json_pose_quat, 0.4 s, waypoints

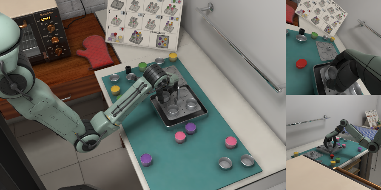R 547 271 876, 0 0 -100, 57 83 0, 39, tips 19 26 149, 31 84 150, 8 83 149, -14 51 67. Camera 385 -657 1866, 5 69 -72, 99 -13 -6
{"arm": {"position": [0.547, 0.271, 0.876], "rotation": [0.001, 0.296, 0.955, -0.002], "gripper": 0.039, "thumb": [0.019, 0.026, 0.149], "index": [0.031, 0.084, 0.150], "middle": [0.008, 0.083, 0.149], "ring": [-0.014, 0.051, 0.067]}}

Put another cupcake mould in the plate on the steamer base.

{"arm": {"position": [0.547, 0.271, 0.872], "gripper": 0.041, "thumb": [0.019, 0.025, 0.149], "index": [0.031, 0.085, 0.150], "middle": [0.008, 0.084, 0.149], "ring": [-0.014, 0.052, 0.067]}}
